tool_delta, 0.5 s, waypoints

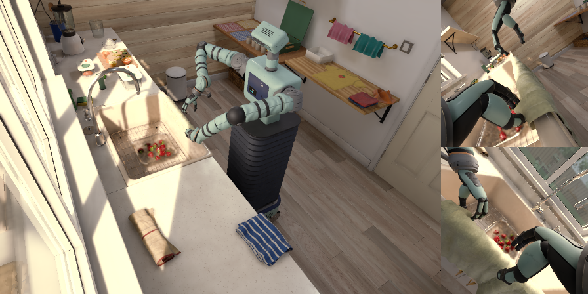R -131 1070 1507, 0 100 0, -86 0 -50, 50, tips 13 8 104, 18 70 105, 4 71 105. L -114 1160 1349, -1 94 33, 62 26 -74, 20, tips 13 -24 104, 18 -55 106, 3 -57 106. Base. Camera 2063, 4 67 74, 100 -6 0

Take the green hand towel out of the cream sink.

R500500499500500500499t500500500i500500500m500500500 L501507500500500500483t500493500i500511500m500511500 B500500500
